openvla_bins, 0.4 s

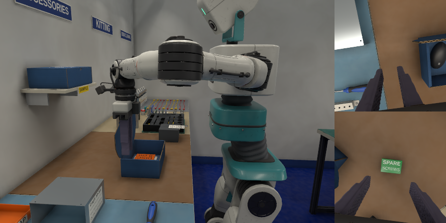R -204 72 1248, 1 98 21, -50 -18 85, 83. L -133 124 776, -1 98 22, 8 -22 97, 30. Base. Camera 449, 1 -98 -21

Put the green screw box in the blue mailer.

120 131 124 129 122 128 166 128 128 128 128 128 128 60 128 128 128
